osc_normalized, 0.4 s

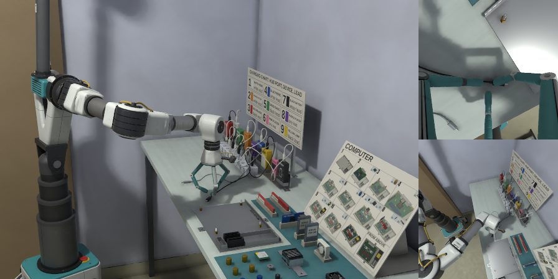R 420 -548 0, 0 1 -100, -100 -8 0, 24, tips 0 -18 168, 16 9 168, -16 9 168. Base. Camera -624 -1906 796, 58 76 -31, 80 -60 1

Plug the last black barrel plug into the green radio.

[-0.002, -0.007, -0.078, 0.000, 0.000, 0.000, 0.72, 0.000, 0.000, 0.000, 0.000, 0.000, 0.000, 0.000, 0.000, 0.000, 0.000, 0.000, 0.000]
